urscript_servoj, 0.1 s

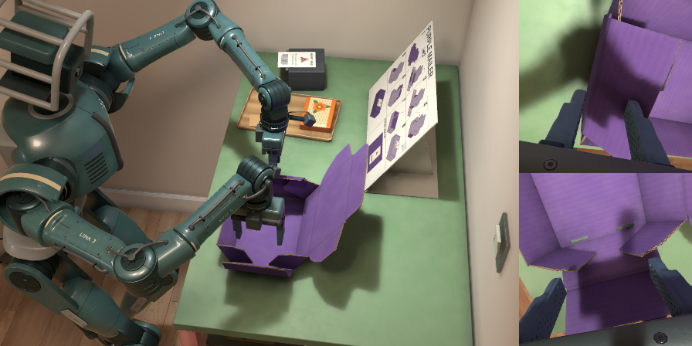R joints 93 30 -80 83 92 -100 -32, 520 -137 138, 1 3 -100, 100 -7 0, 85. L joints 115 24 -116 82 119 -75 49, 520 104 125, 0 -10 -99, 0 -99 10, 41. Torso joints 351. Base. Camera 713 -1127 1391, -13 68 -72, 99 15 -3
servoj([1.6260, 0.5227, -1.4005, 1.4513, 1.6052, -1.7487, -0.5600]) # right
rq_move(58) # right
servoj([2.0087, 0.4261, -2.0317, 1.4329, 2.0800, -1.3006, 0.8581]) # left
rq_move(161) # left
set_torso([0.351])
set_base([0.000, 0.000, 0.0000])

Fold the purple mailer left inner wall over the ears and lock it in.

servoj([1.5931, 0.5226, -1.4091, 1.4598, 1.5838, -1.7204, -0.6140]) # right
servoj([2.0080, 0.4248, -2.0326, 1.4327, 2.0790, -1.3004, 0.8587]) # left
